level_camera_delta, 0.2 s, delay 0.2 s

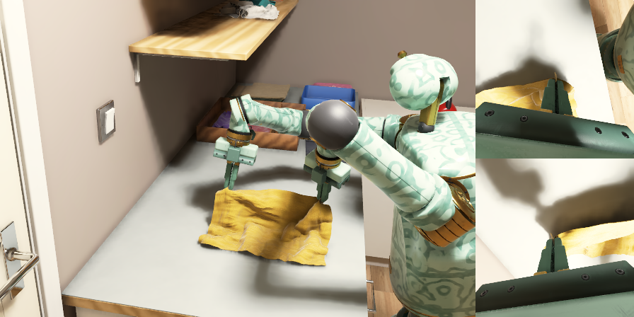R -5 620 1270, -16 98 -12, 97 14 -20, 2. L 244 619 1213, 3 96 29, 75 18 -64, 2. Base. Camera 740, 1 39 92, 100 -3 0

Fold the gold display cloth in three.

R509544553505500492501 L508544553502497490501 B500500500
